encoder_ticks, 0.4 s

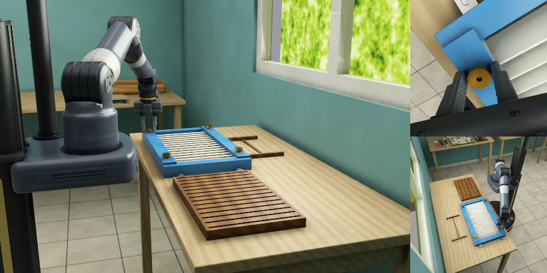R joints -68 74 42 0 64 -8, 299 585 35, 0 0 -100, 97 -25 0, 34. Torso joints 576. Base. Camera 48 -1173 448, 26 93 -24, 96 -27 0
1277,2890,2529,2047,2771,1960,34,576,0,0,2048

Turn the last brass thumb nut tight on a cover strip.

1278,2891,2526,2049,2774,1325,34,576,0,0,2048
